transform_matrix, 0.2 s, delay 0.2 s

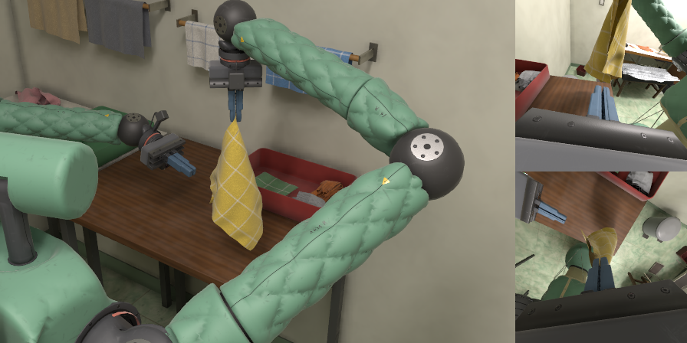R 620 -3 381, 0 0 -100, 64 -77 0, 2. L 624 142 194, -8 -97 -24, -100 9 -1, 2. Camera -357 -710 903, 73 48 -48, 56 -83 2
right matrix: 0.772 0.635 0.000 0.620 0.635 -0.772 -0.002 -0.003 -0.001 0.001 -1.000 0.381; gripper: 0.002
left matrix: -0.034 -0.996 -0.083 0.624 -0.240 0.089 -0.967 0.142 0.970 -0.013 -0.242 0.194; gripper: 0.002

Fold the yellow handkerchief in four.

right matrix: 0.650 0.760 -0.001 0.620 0.760 -0.650 -0.004 -0.002 -0.004 0.002 -1.000 0.380; gripper: 0.003
left matrix: -0.078 -0.978 -0.194 0.620 -0.307 0.209 -0.928 0.126 0.948 -0.012 -0.317 0.208; gripper: 0.006
